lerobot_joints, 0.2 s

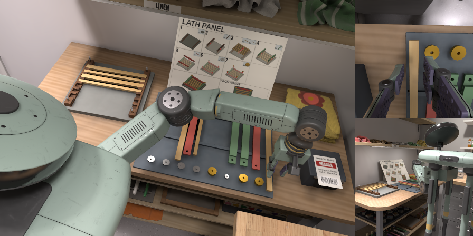R joints 29 111 86 65 72 103 77, 492 -545 896, 1 0 -100, -10 99 0, 29. Torso joints 501. Base. Camera -45 -306 1682, 62 12 -77, 28 -96 8
{"j1.pos": 29.3, "j2.pos": 111.4, "j3.pos": 85.7, "j4.pos": 65.0, "j5.pos": 72.4, "j6.pos": 102.6, "j7.pos": 77.0, "grip.pos": 24, "t1.pos": 501.0, "forward.pos": 0.0, "left.pos": 0.0, "turn_left.pos": 0.0}

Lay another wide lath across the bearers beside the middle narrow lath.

{"j1.pos": 28.7, "j2.pos": 110.7, "j3.pos": 86.1, "j4.pos": 63.9, "j5.pos": 73.0, "j6.pos": 102.3, "j7.pos": 78.9, "grip.pos": 24, "t1.pos": 501.0, "forward.pos": 0.0, "left.pos": 0.0, "turn_left.pos": 0.0}
